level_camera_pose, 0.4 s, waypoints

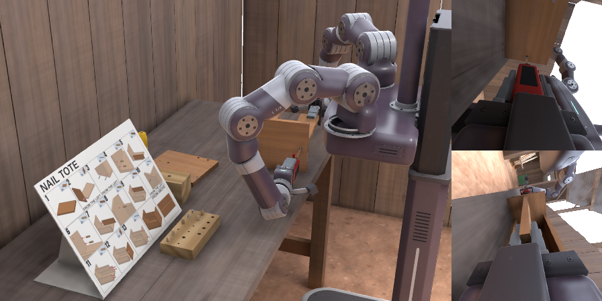R 298 818 2010, -30 1 -95, 0 -100 -1, 20. L 188 816 1622, 29 1 96, 1 -100 1, 46. Base. Camera 1663, 0 42 91, 100 0 0
R574704752470501405500400499020 L547704655529501596501400501046 B500500500

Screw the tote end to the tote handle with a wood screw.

R574705751470500405500400500000 L548704658528500596501400500036
